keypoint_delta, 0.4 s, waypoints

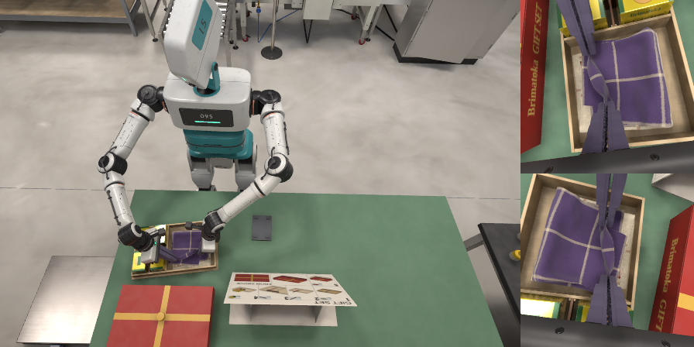R -343 1175 320, 35 93 -6, 12 -11 -99, 3. L -229 1179 351, -33 94 -13, -11 10 99, 3. Base. Camera 2017, 2 84 53, 100 -2 0

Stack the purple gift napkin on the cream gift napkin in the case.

R500504498498502519502498481 L500500495498502520502498484 B500500500
